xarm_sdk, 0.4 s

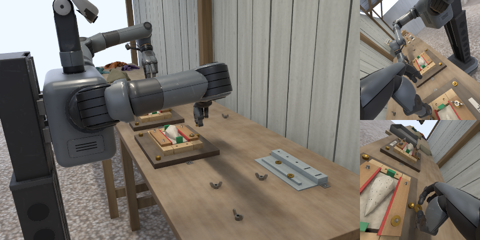R 519 164 89, 0 0 -100, 34 94 0, 5, tips 17 32 107, 25 63 109, 6 44 65, -13 42 59. L 416 539 242, 0 0 -100, 0 100 0, 71, tips 16 -3 123, 27 -90 125, 6 -90 125, -13 -40 66. Base. Camera 23 -981 542, 32 89 -32, 93 -36 -6
right.set_servo_cartesian([519.4, 164.2, 88.6, -179.9, -0.2, 160.1])
right.set_gripper_position(42)
right.move_thumb(17.2, 32.2, 107.4)
right.move_index(25.4, 62.6, 109.1)
right.move_middle(5.6, 44.3, 65.4)
right.move_ring(-13.4, 41.8, 58.6)
left.set_servo_cartesian([416.2, 538.6, 241.8, 180.0, 0.3, -179.8])
left.set_gripper_position(626)
left.move_thumb(16.5, -3.0, 123.4)
left.move_index(27.5, -89.9, 125.1)
left.move_middle(5.6, -90.5, 124.7)
left.move_ring(-13.1, -39.9, 66.4)
base.move(0.0, 0.0, 0.0)

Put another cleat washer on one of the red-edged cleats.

right.set_servo_cartesian([484.4, 242.3, 97.5, -180.2, -0.2, 165.7])
right.set_gripper_position(0)
right.move_thumb(17.9, 35.9, 106.1)
right.move_index(25.4, 59.6, 107.1)
right.move_middle(5.6, 44.2, 65.1)
right.move_ring(-13.4, 41.8, 58.5)
left.set_servo_cartesian([416.0, 538.9, 241.9, 180.0, 0.3, -179.8])
left.set_gripper_position(630)
left.move_thumb(16.4, -3.0, 123.4)
left.move_index(27.7, -89.7, 125.1)
left.move_middle(5.6, -89.9, 125.1)
left.move_ring(-13.3, -40.3, 66.0)
